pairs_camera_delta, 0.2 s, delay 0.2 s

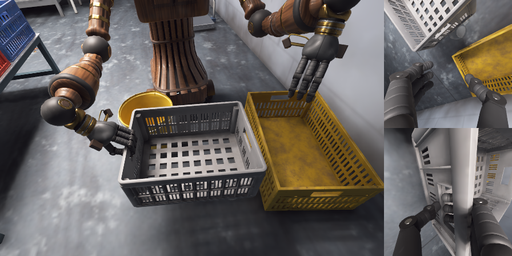R -196 71 638, 65 49 58, 76 -49 -43, 3, tips 0 -23 144, 23 -2 134, 0 -2 134, -23 -2 134. L 315 -103 547, -15 88 45, 56 -30 77, 63, tips 0 43 145, 23 -37 147, 0 -37 147, -23 -37 147. Camera 915, -5 -67 -74

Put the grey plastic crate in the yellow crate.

R: position x=+48 y=+4 z=+17 rotation rx=-0.7 ry=-2.3 rz=-6.9 grip=-3 thumb thumb_x=+0 thumb_y=+19 thumb_z=-6 index index_x=+0 index_y=-5 index_z=-4 middle middle_x=+0 middle_y=-5 middle_z=-4 ring ring_x=+0 ring_y=-5 ring_z=-4 | L: position x=-33 y=+12 z=+27 rotation rx=+1.7 ry=+11.2 rz=+13.9 grip=-3 thumb thumb_x=+0 thumb_y=-4 thumb_z=+0 index index_x=+0 index_y=-1 index_z=+0 middle middle_x=+0 middle_y=-1 middle_z=+0 ring ring_x=+0 ring_y=-1 ring_z=+0
